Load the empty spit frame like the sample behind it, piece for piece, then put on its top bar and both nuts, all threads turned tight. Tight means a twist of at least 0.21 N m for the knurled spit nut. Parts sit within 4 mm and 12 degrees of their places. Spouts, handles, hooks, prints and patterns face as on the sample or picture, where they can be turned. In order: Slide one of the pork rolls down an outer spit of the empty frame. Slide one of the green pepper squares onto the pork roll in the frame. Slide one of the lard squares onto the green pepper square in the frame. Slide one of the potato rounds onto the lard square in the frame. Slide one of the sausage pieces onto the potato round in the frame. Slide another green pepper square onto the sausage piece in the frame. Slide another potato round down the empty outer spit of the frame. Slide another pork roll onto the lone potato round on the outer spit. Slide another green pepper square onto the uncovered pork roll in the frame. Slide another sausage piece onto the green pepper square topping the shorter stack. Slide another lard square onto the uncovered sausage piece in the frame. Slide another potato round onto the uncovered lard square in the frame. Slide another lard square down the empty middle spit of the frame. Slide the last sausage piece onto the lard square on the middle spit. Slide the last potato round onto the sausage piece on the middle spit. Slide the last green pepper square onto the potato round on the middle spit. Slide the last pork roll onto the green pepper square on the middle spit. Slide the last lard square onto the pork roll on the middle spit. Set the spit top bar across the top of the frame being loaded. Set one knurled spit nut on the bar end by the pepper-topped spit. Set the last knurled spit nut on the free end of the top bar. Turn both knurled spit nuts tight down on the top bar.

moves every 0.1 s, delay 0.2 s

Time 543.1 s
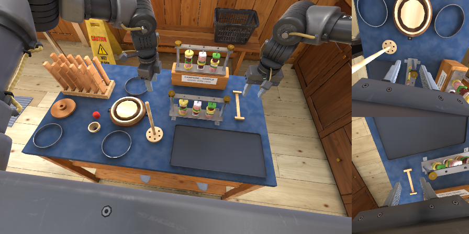C558 R579634358499600500401499513050e611542312 L474634373500600500524500597050e429536341 E507558

R501500500
hold
hold
hold
hold
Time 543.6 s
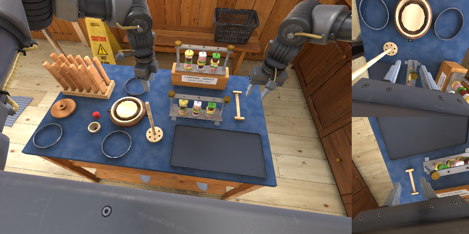C558 R580634358500600500401500513050e612541311 L472634373500600500524500597050e428536341 E507558

hold
hold
hold
hold
hold
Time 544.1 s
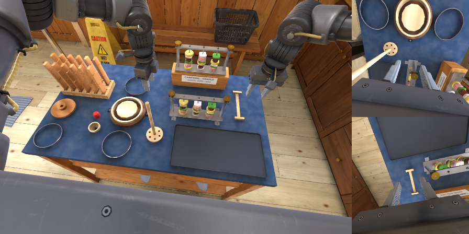C558 R580634358500600500401500513050e612541311 L472634373500600500524500597050e428536341 E507558

hold
hold
hold
hold
